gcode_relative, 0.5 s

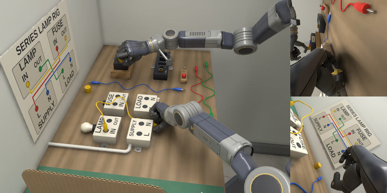R 703 -255 115, 74 7 -67, 50 62 61, 15, tips 17 26 106, 17 68 108, 6 43 75, -10 40 66, -21 39 59. L 531 -27 3, 59 -1 -81, 1 100 -1, 4, tips 18 -33 107, 18 -61 108, 6 -43 74, -10 -40 66, -21 -39 60. Base. Camera 467 650 698, 11 -77 -63, -99 -14 -1

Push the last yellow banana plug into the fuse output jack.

T1 G91 G1 X0.0 Y0.0 Z0.0 A0.0 B0.0 C0.0 S15.3
T2 G91 G1 X0.7 Y0.2 Z-0.6 A0.0 B0.0 C0.0 S0.0
T2 M100 (thumb) 0.9 -10.9 -6.8
T2 M100 (index) 2.8 16.2 -7.8
T2 M100 (middle) 0.2 0.7 -5.6
T2 M100 (ring) 0.1 -0.4 -4.4
T2 M100 (little) 1.1 -0.1 -5.0
